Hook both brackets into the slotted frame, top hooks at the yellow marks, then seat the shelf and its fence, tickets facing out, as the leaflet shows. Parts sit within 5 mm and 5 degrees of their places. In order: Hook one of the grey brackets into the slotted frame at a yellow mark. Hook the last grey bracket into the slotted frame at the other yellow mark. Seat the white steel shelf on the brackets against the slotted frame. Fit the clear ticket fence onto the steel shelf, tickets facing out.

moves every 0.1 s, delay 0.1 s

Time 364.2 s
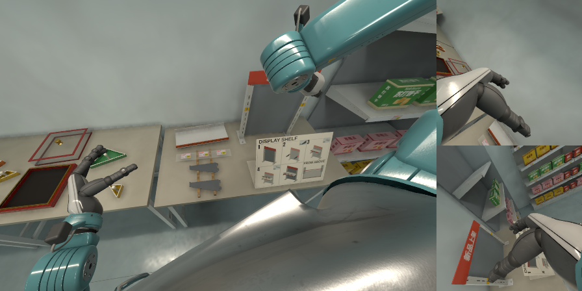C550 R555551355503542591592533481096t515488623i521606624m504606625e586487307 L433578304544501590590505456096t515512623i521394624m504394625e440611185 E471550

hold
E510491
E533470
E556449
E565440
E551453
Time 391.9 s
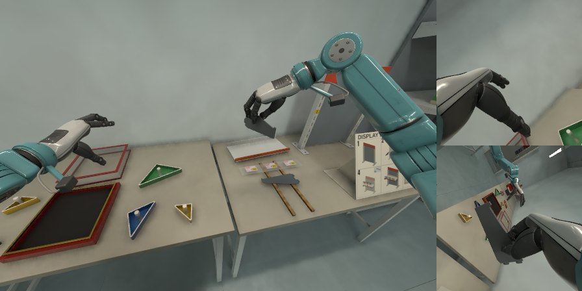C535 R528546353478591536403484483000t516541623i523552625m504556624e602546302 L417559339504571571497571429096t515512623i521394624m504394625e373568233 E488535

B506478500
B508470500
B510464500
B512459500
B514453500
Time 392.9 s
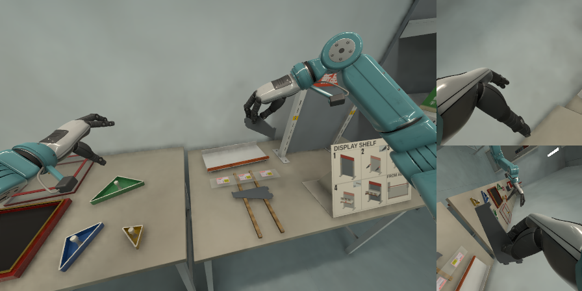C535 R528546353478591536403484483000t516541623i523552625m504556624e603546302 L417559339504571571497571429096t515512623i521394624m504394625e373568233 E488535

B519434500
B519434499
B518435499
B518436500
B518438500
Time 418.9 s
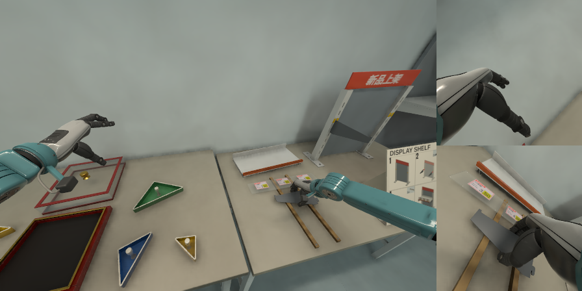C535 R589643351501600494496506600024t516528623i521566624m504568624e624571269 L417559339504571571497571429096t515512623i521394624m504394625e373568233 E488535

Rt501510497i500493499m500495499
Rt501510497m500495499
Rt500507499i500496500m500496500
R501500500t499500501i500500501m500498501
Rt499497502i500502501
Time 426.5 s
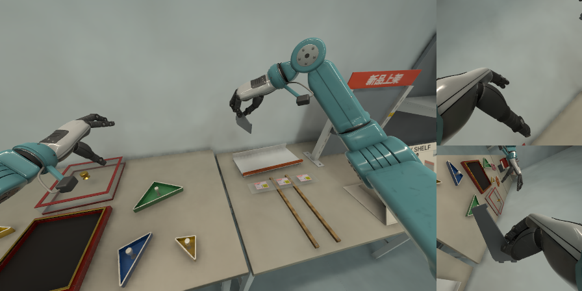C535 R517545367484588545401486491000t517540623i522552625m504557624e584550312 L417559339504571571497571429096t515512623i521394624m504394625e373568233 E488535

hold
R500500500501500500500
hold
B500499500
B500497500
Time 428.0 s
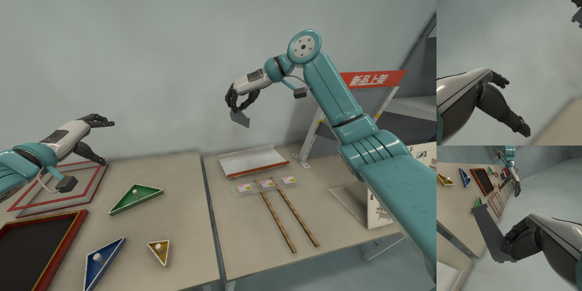C535 R516544368481588544402486487000t517540623i522552625m504557624e583550312 L417559339504571571497571429096t515512623i521394624m504394625e373568233 E488535

B498448500
B497445500
B497442500
B497439500
B497436500
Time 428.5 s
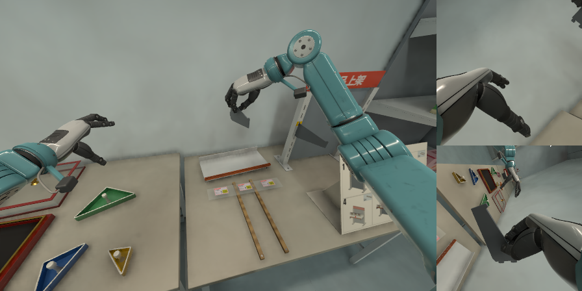C535 R516543368481588544402486487000t517540623i522552625m504557624e586550313 L417559339504571571497571429096t515512623i521394624m504394625e377568234 E488535

B497434500
B497432500
B497430500
B497429500
B497429500
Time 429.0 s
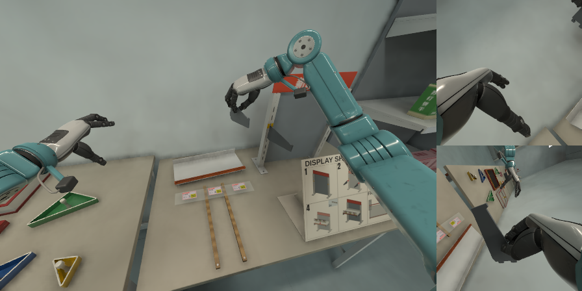C535 R516544368481588544402485487000t517540623i522552625m504557624e586550313 L417559339504571571497571429096t515512623i521394624m504394625e377568234 E488535

B497428500
B497428500
B497428499
B497429499
B497430500
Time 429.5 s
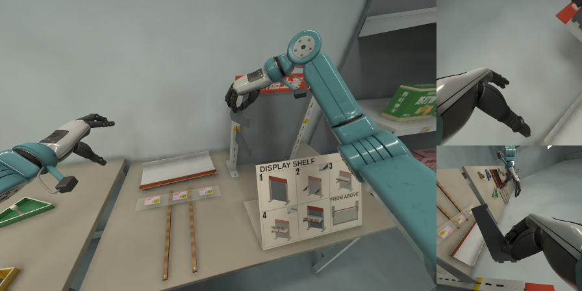C535 R516544368481588544402485487000t517540623i522552625m504557624e586550313 L417559339504571571497571429096t515512623i521394624m504394625e377568234 E488535

B497431500
B497433500
B497435500
B497437500
B498440500
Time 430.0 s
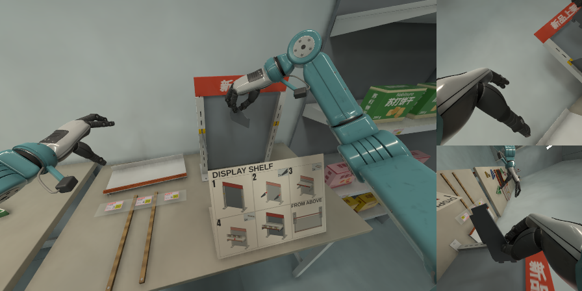C535 R515544368481588544402485487000t517540623i522552625m504557624e586550313 L417559339504571571497571429096t515512623i521394624m504394625e377568233 E488535

B498443500
B498446500
B498449500
B498453500
B498457500
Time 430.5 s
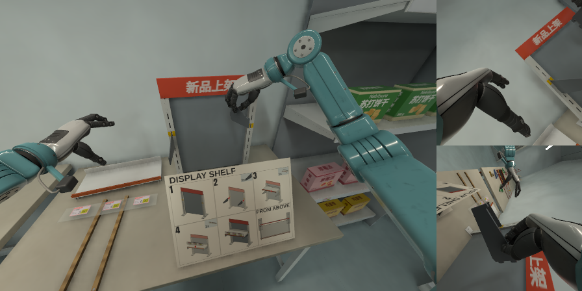C535 R515544368481588544402485487000t517540623i522552625m504557624e585550313 L417559339504571571497571429096t515512623i521394624m504394625e375568233 E488535

B498461500
B498466500
B499470500
B499475500
B499480500
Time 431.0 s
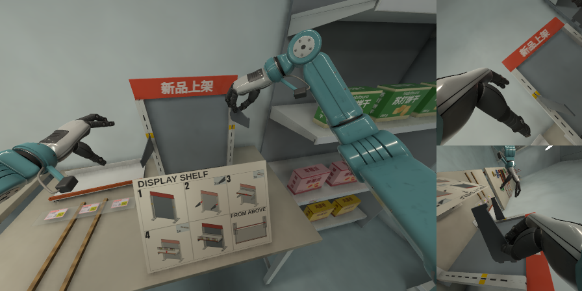C535 R515544368481588544402485487000t517540623i522552625m504557624e582550312 L417559339504571571497571429096t515512623i521394624m504394625e373568233 E488535

B499485500
B500489500
hold
hold
hold
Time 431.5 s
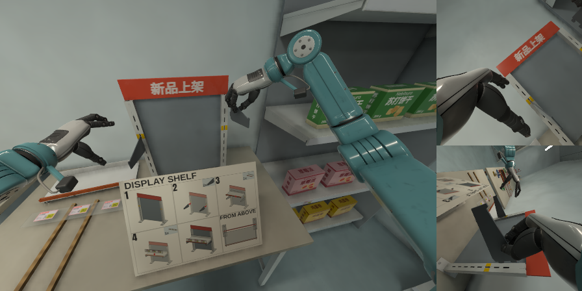C535 R515544368481588544402485487000t517540623i522552625m504557624e582550312 L417559339504571570497571429096t515512623i521394624m504394625e373568233 E488535

hold
hold
hold
hold
R499509501
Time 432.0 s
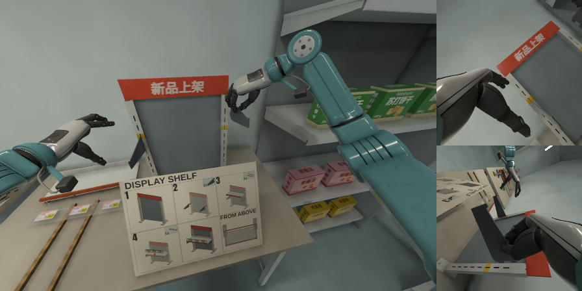C535 R516544368481588544402485487000t517540623i522552625m504557624e582550312 L417559339504571571497571429096t515512623i521394624m504394625e373568233 E488535

R499520503499500501500
R499531506499499501500
R498536507499499501500
R497538507499499501500
R497536508
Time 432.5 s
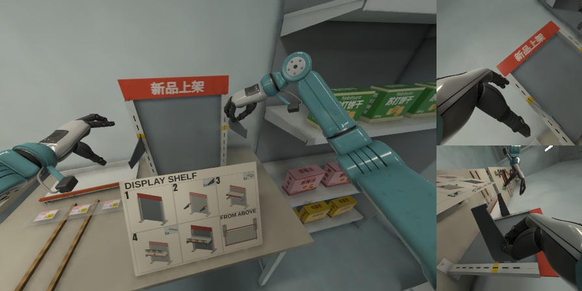C535 R515558370479588543402484486000t517540623i522552625m504557624e583559310 L417559339504571570497571429096t515512623i521394624m504394625e373568233 E488535

R498533508
R498529508499500500500
R498524507
R498519506
R499511503
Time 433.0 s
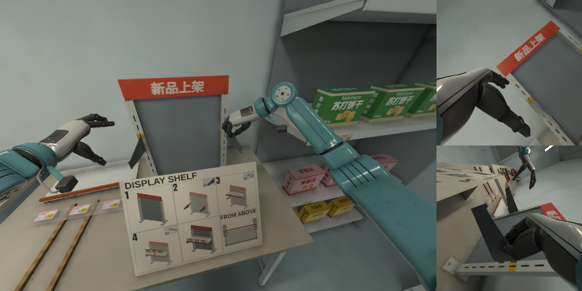C535 R513574375479588542402483486000t517540623i522552625m504557624e582566309 L417559339504571571497571429096t515512623i521394624m504394625e373568233 E488535

hold
hold
hold
hold
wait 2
R499498500
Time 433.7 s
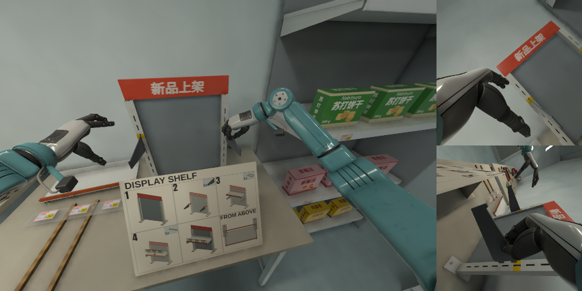C535 R513576375479588542402483486000t517540623i522552625m504557624e582566309 L417559339504571571497571429096t515512623i521394624m504394625e373568233 E488535

hold
hold
hold
R499499504
R497499508501499500500
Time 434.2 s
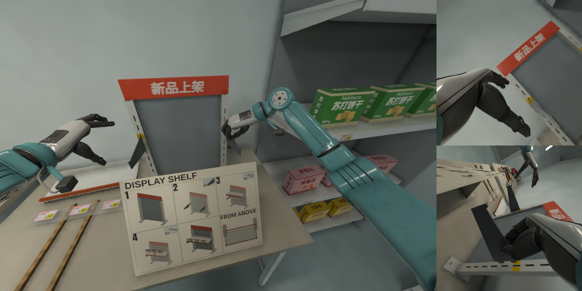C535 R513575376479588542402483486000t517540623i522552625m504557624e581566309 L417559339504571571497571429096t515512623i521394624m504394625e373568233 E488535

R497499509
R498500508
R499499505
hold
hold
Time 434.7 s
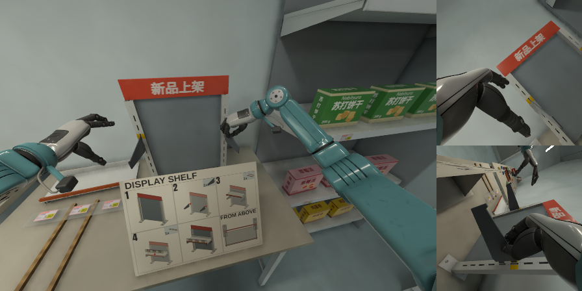C535 R512575379478588542403483485000t517540623i522552625m504557624e578564310 L417559339504571571497571429096t515512623i521394624m504394625e373568233 E488535

hold
hold
R500500501
R500500501500501501500
hold
hold
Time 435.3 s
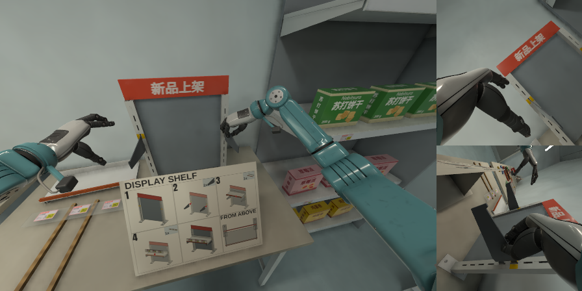C535 R512575380478588542403483486000t517540623i522552625m504557624e578565310 L417559339504571571497571429096t515512623i521394624m504394625e373568233 E488535

hold
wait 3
R500499501499500499500
R500499502
R500500503
R499500503
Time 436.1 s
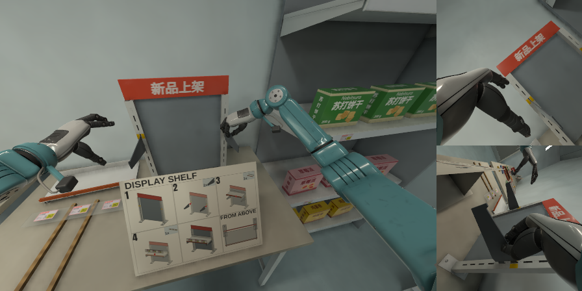C535 R512576380479588542402483486000t517540623i522552625m504557624e577564311 L417559339504571571497571429096t515512623i521394624m504394625e373568233 E488535

R499499503
hold
hold
R501499497501500500500
R502499493501499500500
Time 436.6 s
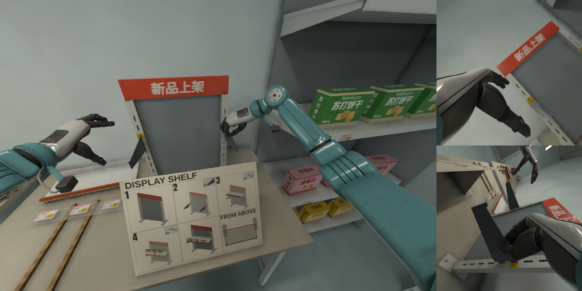C535 R511575381479588542402483486000t518540623i522552625m504556624e577564311 L417559339504571571497571429096t515512623i521394624m504394625e373568233 E488535

R502500490
R502499490
R502499493
hold
hold
